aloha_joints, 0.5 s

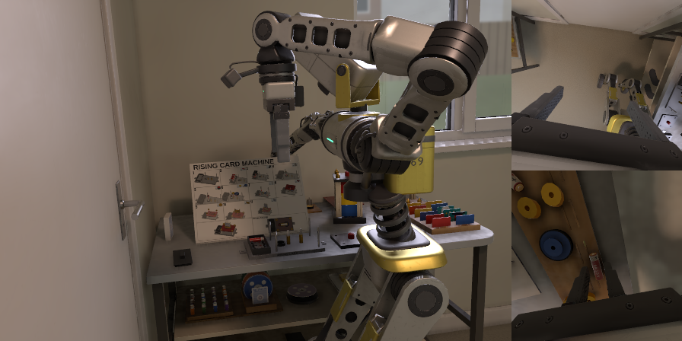R joints 76 91 -124 44 -52 60 -62, 177 -746 797, 0 0 -100, 6 -100 0, 26. L joints 7 121 29 119 -45 102 -139, 269 301 1179, 0 0 -100, 0 -100 0, 110. Torso joints 399. Base. Camera 338 1072 1293, -3 -98 -19, -100 4 -6
[0.120, 2.109, 0.509, 2.083, -0.777, 1.776, -2.432, 1.00, 1.333, 1.593, -2.156, 0.761, -0.909, 1.044, -1.078, 0.23, 0.399, 0.000, 0.000, 0.000]

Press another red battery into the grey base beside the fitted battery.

[0.119, 2.110, 0.509, 2.082, -0.777, 1.776, -2.432, 1.00, 1.281, 1.554, -2.203, 0.733, -0.803, 1.003, -1.114, 0.23, 0.399, 0.000, 0.000, 0.000]
